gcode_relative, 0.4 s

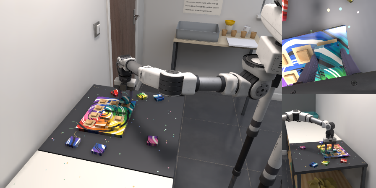R 825 -111 59, 0 0 -100, -100 -1 0, 49. Base. Camera 529 919 749, 17 -83 -52, -98 -22 3

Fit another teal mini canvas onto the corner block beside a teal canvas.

G91 G1 X0.5 Y-0.6 Z-4.4 A0.1 B0.2 C-0.1 S47.8
